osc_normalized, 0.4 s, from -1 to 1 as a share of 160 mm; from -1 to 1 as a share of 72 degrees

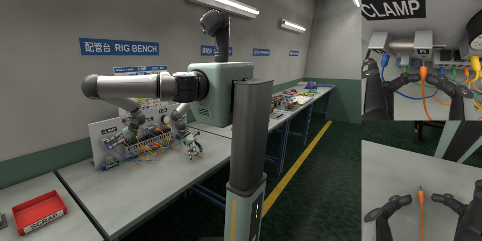R 294 -151 31, -67 -11 -73, -29 95 12, 36, tips 0 -28 129, 23 103 129, 0 26 130, -23 102 129. L 571 255 159, 64 11 -76, 0 -99 -15, 8, tips 0 16 129, 23 -96 135, 0 -9 131, -23 -103 129. Base. Camera -458 797 637, 67 -68 -29, -72 -70 -2

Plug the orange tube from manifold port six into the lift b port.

[-0.001, 0.009, -0.007, 0.000, 0.000, 0.000, 0.46, 0.000, 0.014, -0.001, 0.000, 0.000, 0.000, 0.000, -0.013, 0.001, 0.000, 0.000, 0.000, -0.006, -0.001, 0.005, 0.000, 0.000, 0.000, 1.00, 0.000, 0.000, 0.000, 0.000, 0.000, 0.000, 0.000, 0.000, 0.000, 0.000, 0.000, 0.000, 0.000, 0.000, 0.000]
